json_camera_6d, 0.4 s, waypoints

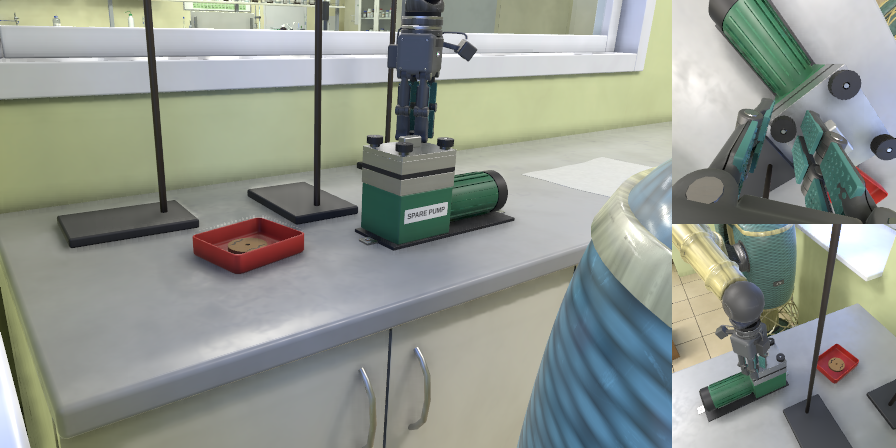R 130 -157 943, -2 94 33, -37 30 -88, 32. Camera 320, 2 -95 -32
{"arm": {"position": [0.130, -0.157, 0.943], "rotation": [0.929, 0.139, -0.343, -0.370, 0.299, -0.880], "gripper": 0.032}}

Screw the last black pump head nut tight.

{"arm": {"position": [0.135, -0.205, 0.918], "rotation": [0.976, 0.090, -0.197, -0.216, 0.316, -0.924], "gripper": 0.032}}
